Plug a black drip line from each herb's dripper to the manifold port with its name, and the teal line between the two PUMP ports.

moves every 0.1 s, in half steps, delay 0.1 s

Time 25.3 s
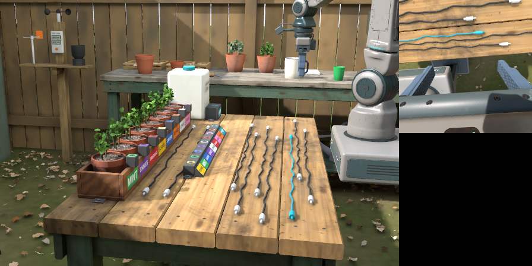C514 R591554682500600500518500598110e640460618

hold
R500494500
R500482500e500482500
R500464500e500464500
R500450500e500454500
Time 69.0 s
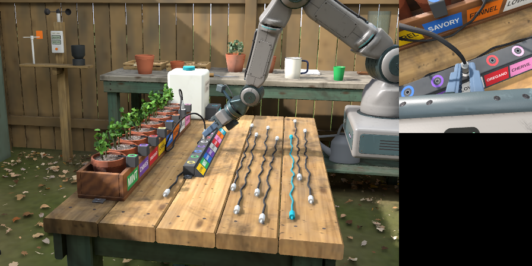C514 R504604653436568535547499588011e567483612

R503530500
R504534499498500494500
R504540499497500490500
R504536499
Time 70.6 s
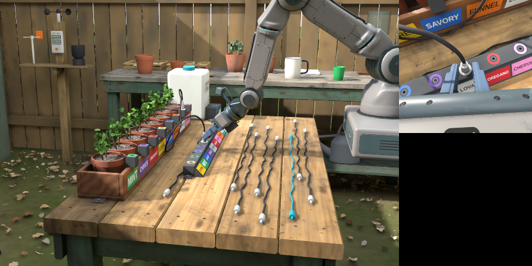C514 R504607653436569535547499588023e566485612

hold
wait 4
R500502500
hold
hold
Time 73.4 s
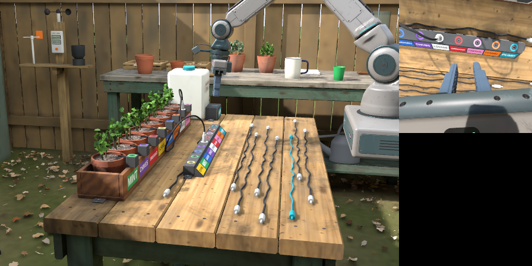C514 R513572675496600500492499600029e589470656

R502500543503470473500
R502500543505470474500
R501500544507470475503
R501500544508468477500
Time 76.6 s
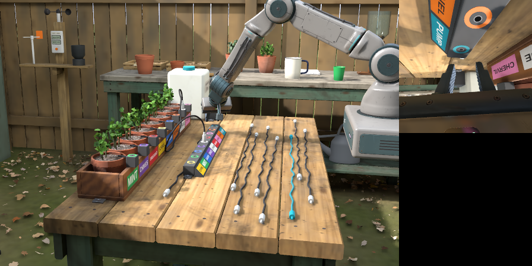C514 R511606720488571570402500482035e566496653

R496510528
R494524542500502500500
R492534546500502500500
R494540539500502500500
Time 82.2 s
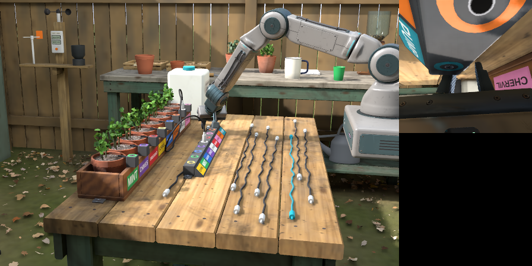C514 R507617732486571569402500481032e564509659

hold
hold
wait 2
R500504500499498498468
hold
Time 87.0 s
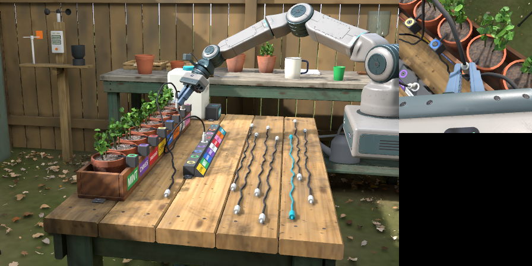C514 R477583683443571459442500582012e591506691

hold
hold
R500506500498500504500
R499510498498500507500
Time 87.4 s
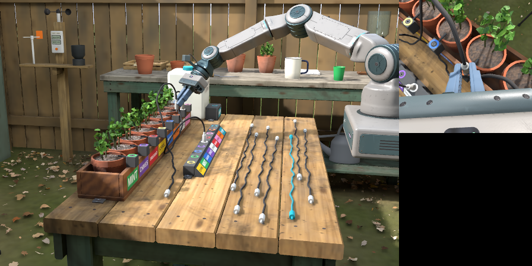C514 R477584683442571459442500582012e591508691

R500514500
R499514498500500503500
R500520500
R500524500502500499500
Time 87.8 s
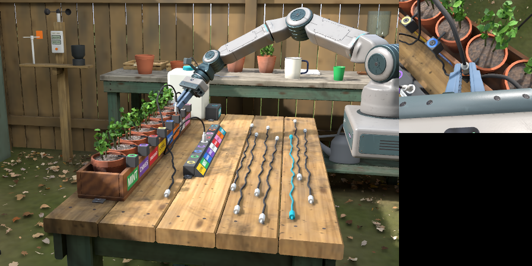C514 R477586683440568458442499582012e591511693

R501532502502500496500
R501540502504500495500
R502546503502500493500
R502550503504500492500
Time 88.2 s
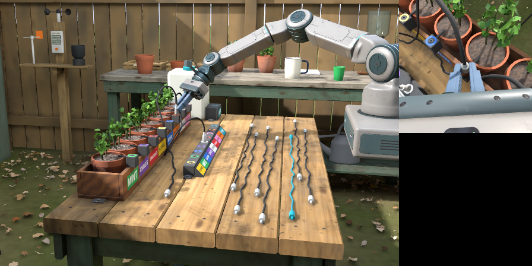C514 R477589683440568459442498582012e591513693

R502544503
hold
R501530502502500493500
R500516500501500494500
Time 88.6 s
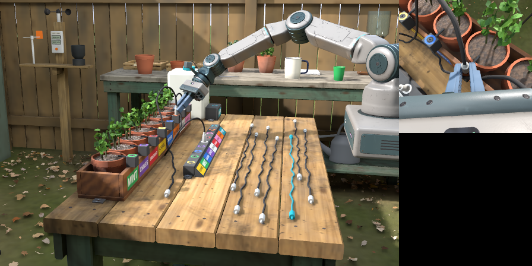C514 R477589683440568459443498582012e591513693

R500504500500500497500
R500496500500500500500
hold
R500494500
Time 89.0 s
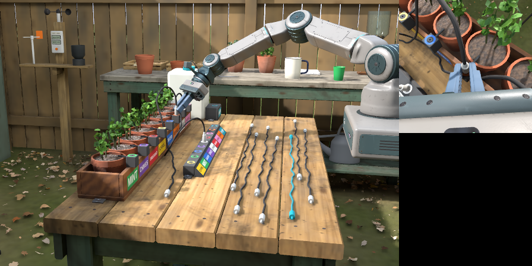C514 R477589683440568459443499582012e591512693

hold
hold
R501498502500500500511
hold
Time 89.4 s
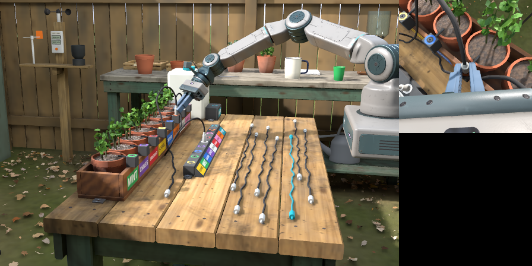C514 R477589683440569459443499582012e591512693

R501500502
R500504500
hold
hold
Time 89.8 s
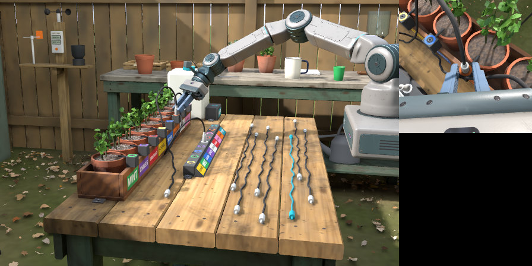C514 R477589683440569459443499582023e591512693

hold
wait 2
R513488508
R525470514499500498500
R535442514
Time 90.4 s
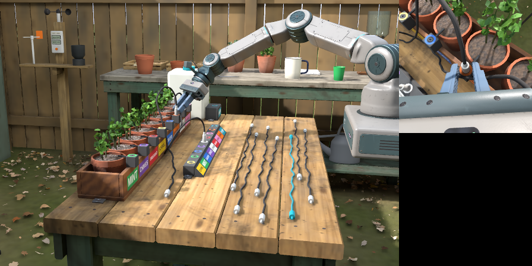C514 R478587684440569459443499582023e593510694

R536422501
R525412474504508495500
R510414450506518488500
R501432434508526484500
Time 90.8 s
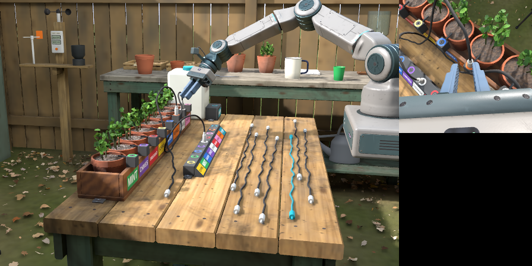C514 R485572682440571462446500584023e599492689

R500454433510530480500
R502476432509532478500
R499488428509534478500
R501498427508534477500
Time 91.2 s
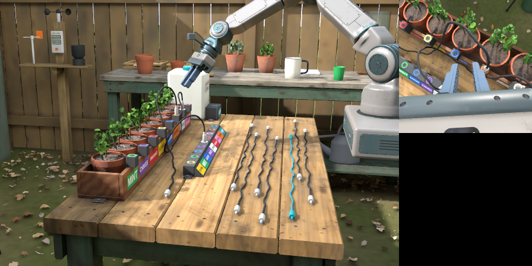C514 R485564670444579477462500593023e595477673

R501498427506532478500
R501498427505532476500
R501498427503534478500
R500498426503534478500
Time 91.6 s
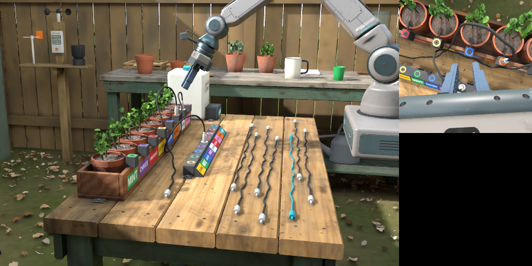C514 R485563653455589494488500599023e586467644

R501498424501534477500
R501498427499532476500
R501500427498532477500
R500502426496534478500
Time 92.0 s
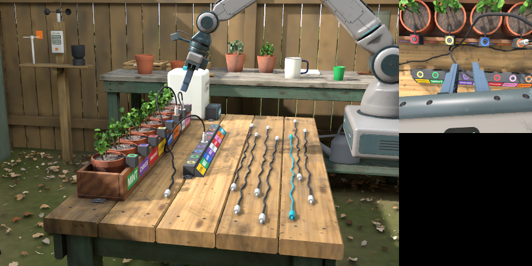C514 R485563638471596503512500599023e580468627

R501500424495534476500
R501500424493532478500
R500500426492532479500
R500500426490532480500
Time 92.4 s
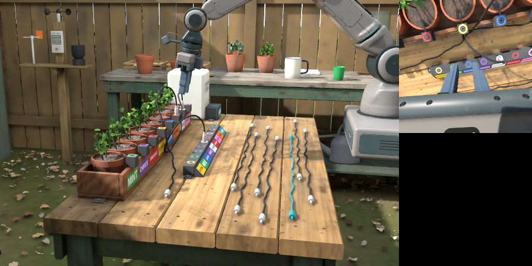C514 R486563622487599505535500594023e574474618

R500500426489534478500
R500500426487534480500
R500500426487532482500
R501498424487532482500
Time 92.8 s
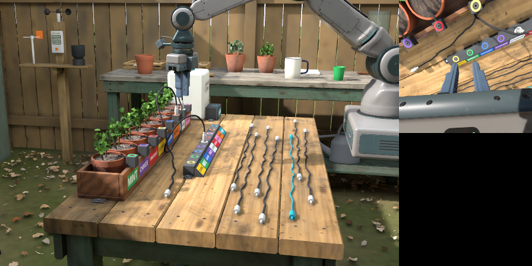C514 R486563609501600499554500584023e569480613

R501498424484532482500
R498502424482532483500
R498508427482532486500
R499518431482532486500
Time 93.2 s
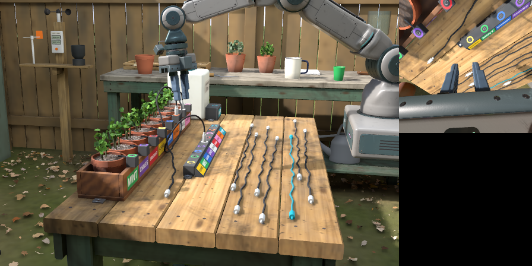C514 R486562593512598487572500570023e564488610

R500532436480532487500
R498544444480532487500
R497552450479534488500
R497554452478534491500
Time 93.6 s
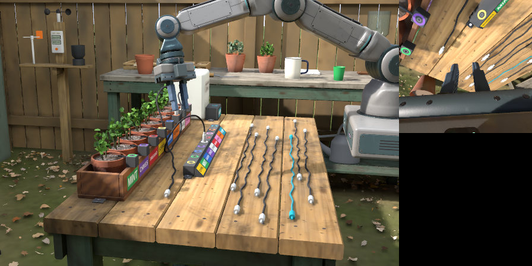C514 R485570578517594469587500549023e560496609

R498556454477532492500
R499554456478532494500
R499556456478532494500
R498556454476532495500
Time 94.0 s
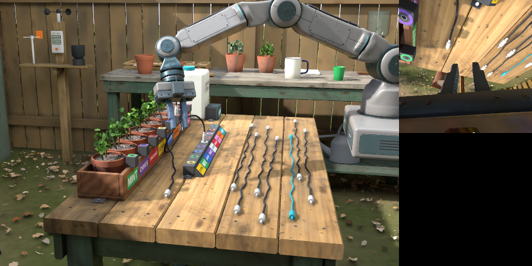C514 R485580570514587453595501530023e559499610

R497556455476532498500
R493560460476534498500
R489566466477532499500
R479576478480528500500
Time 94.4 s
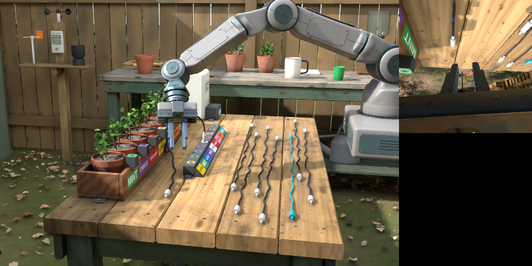C514 R484593559502577436600500504023e556504614

R471582491486520501500
R473570500491512502500
R481548504
R490522503
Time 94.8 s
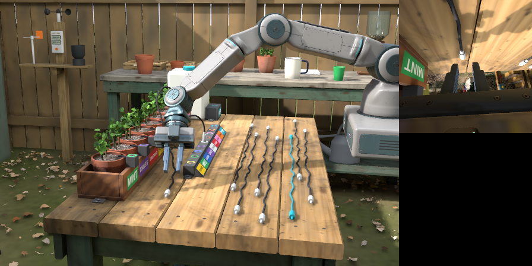C514 R479608558494570429600500491023e552517617

hold
hold
hold
hold
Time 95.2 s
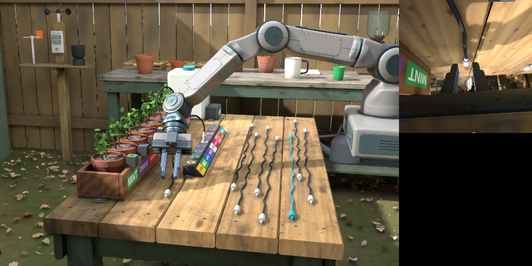C514 R478610558493570429600501491023e552518616

hold
R500504483
R499510466500502497500
R499518451
R497524452
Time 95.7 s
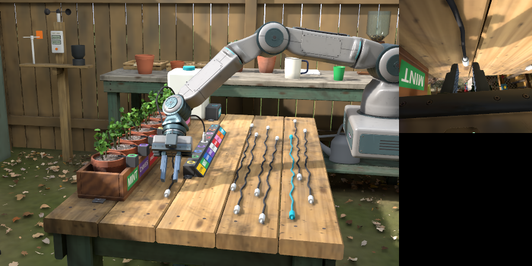C514 R478611553493571430600499490023e552520614

R498528464
R497524480
R500514493
hold
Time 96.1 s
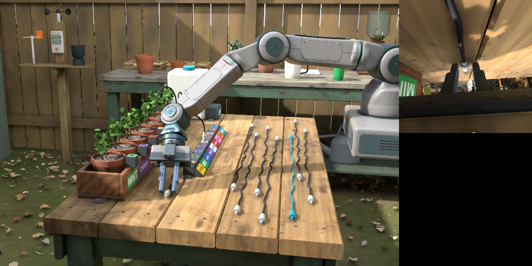C514 R478617547494571430600499490023e551526609

R500500500
hold
R500500500500500500477
R501500502
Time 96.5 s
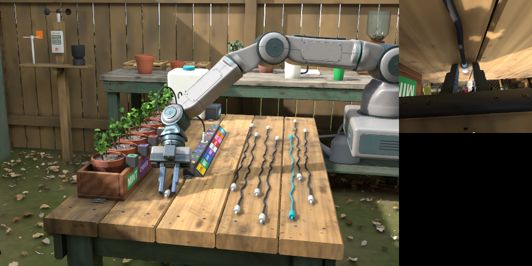C514 R478617547493571430600499490023e551526609

hold
hold
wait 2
R500480503
R502458509
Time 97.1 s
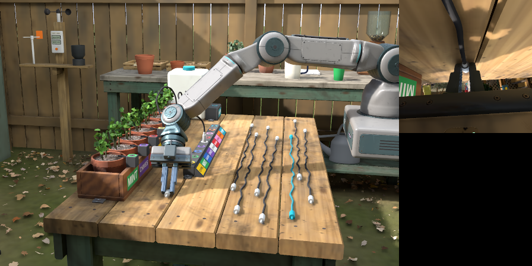C514 R478617547493571430600499490012e551526609

R505430524503496500500
R509416538506490501500
R509406553510480500500
R511404559513474498500
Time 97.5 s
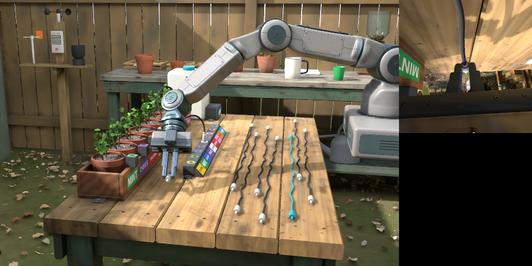C514 R478605551495572431600500493012e553515611

R510404564516470498500
R513406568517468500500
R516424582520468503500
R523448598521468505500
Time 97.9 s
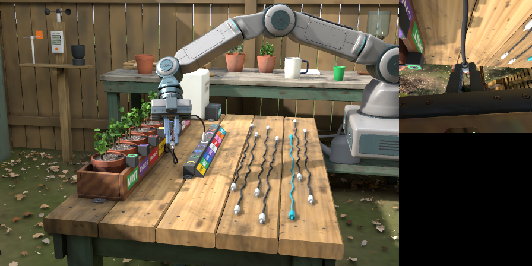C514 R481585564508579439599500513012e556505613

R526474613524468505500
R527486617524470505500
R528494619525470507500
R531494619526470511500
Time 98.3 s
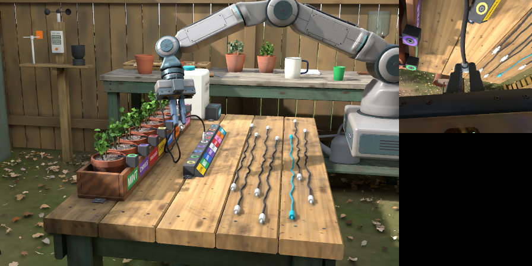C514 R486578589517589457593500536012e560496619

R531494619527472513500
R531492619527472513500
R531494616526474515500
R530494615528476517500
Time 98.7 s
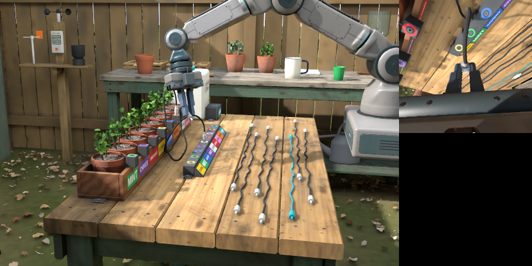C514 R492577613515596477584500555012e566485623

R532492613527476520500
R532492611525476521500
R534494609525478521500
R534494609527480523500
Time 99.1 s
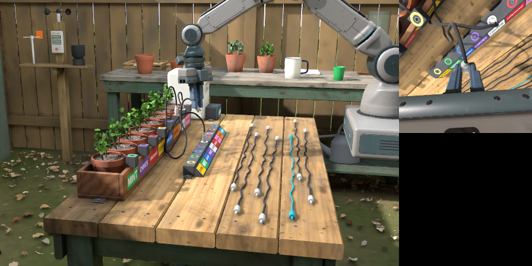C514 R499575636503600497573500568012e574474626

R533494608525482524500
R534494607525482527500
R533494605523484528500
R533494602523484528500
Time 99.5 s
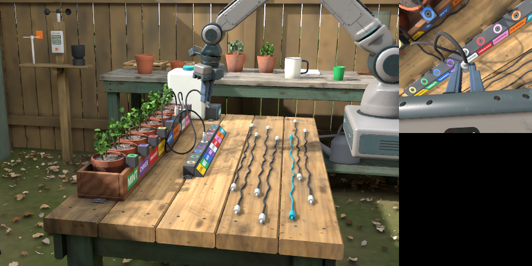C514 R506575659484598513563500577012e584465630

R534498599521484529500
R534504599523486531500
R532526591521486532500
R528548579521488532500
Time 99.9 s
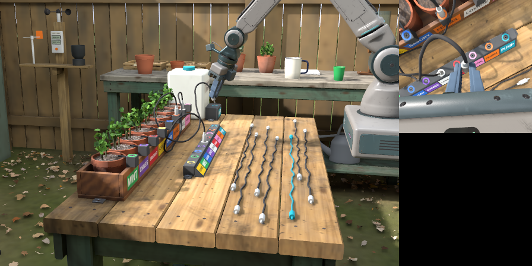C514 R512575680462589525555499584012e591461638

R524570569519488533500
R518580561518490531500
R499584548512492523500
R479580535509496516500
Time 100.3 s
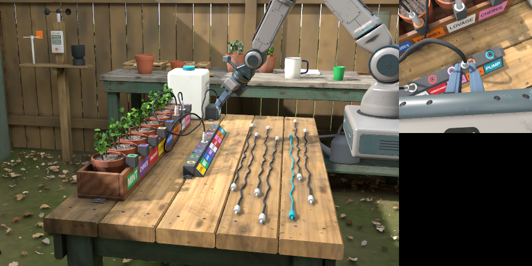C514 R517590693442575532548499588012e584471651

R469562523504498509500
R474540512
R485518504
hold
